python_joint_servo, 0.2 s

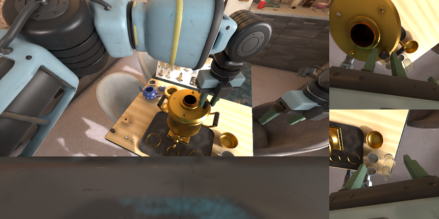R joints 126 85 -98 131 -82 97 -134, 331 -383 1053, 0 -1 -100, 0 -100 1, 88. L joints 126 -12 -96 77 109 -86 91, 389 -150 1077, 0 1 -100, 7 -100 -1, 31. Torso joints 468. Base. Head 0 54. Camera 145 0 1377, 58 0 -81, 0 -100 0
right.servo_j([2.207, 1.482, -1.711, 2.279, -1.439, 1.689, -2.337])
right.gripper.move(0.088)
left.servo_j([2.195, -0.208, -1.667, 1.343, 1.896, -1.495, 1.597])
left.gripper.move(0.031)
torso.move(0.468)
base.move(0.000, 0.000, 0.000)
head.move(-0.001, 0.950)

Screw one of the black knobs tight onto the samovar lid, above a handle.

right.servo_j([2.210, 1.484, -1.708, 2.281, -1.437, 1.692, -2.337])
left.servo_j([2.232, -0.210, -1.698, 1.352, 1.929, -1.462, 2.056])
torso.move(0.467)
